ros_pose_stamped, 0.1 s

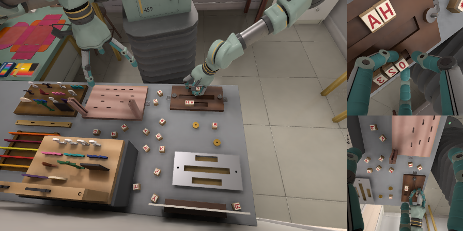R 380 -200 280, 0 0 -100, -77 64 0, 142, tips 0 -82 147, 71 41 147, -71 41 147. L 347 88 41, -23 -34 -91, -18 -91 38, 26, tips 0 21 147, 18 -11 147, -18 -10 147. Base. Camera 812 -42 640, -49 3 -87, 18 98 -7
right_pose: {position: {x: 0.3800, y: -0.2002, z: 0.2796}, orientation: {x: -0.422, y: 0.907, z: 0.002, w: 0.000}}
right_gripper: {position: 0.1421}
right_thumb: {thumb_x: 0.0000, thumb_y: -0.0818, thumb_z: 0.1467}
right_index: {index_x: 0.0707, index_y: 0.0408, index_z: 0.1467}
right_middle: {middle_x: -0.0707, middle_y: 0.0408, middle_z: 0.1467}
left_pose: {position: {x: 0.3467, y: 0.0880, z: 0.0411}, orientation: {x: 0.972, y: -0.113, z: -0.095, w: 0.185}}
left_gripper: {position: 0.0260}
left_thumb: {thumb_x: 0.0000, thumb_y: 0.0209, thumb_z: 0.1468}
left_index: {index_x: 0.0181, index_y: -0.0106, index_z: 0.1468}
left_middle: {middle_x: -0.0184, middle_y: -0.0103, middle_z: 0.1467}
base: {forward: 0.0000, left: 0.0000, turn_left: 0.000}

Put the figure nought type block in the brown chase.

right_pose: {position: {x: 0.3800, y: -0.2002, z: 0.2799}, orientation: {x: -0.422, y: 0.907, z: 0.002, w: 0.000}}
left_pose: {position: {x: 0.3458, y: 0.0888, z: 0.0389}, orientation: {x: 0.973, y: -0.120, z: -0.057, w: 0.190}}
left_gripper: {position: 0.0109}
left_thumb: {thumb_x: 0.0000, thumb_y: 0.0206, thumb_z: 0.1461}
left_index: {index_x: 0.0133, index_y: -0.0097, index_z: 0.1448}
left_middle: {middle_x: -0.0132, middle_y: -0.0102, middle_z: 0.1447}
base: {forward: 0.0001, left: 0.0001, turn_left: 0.000}
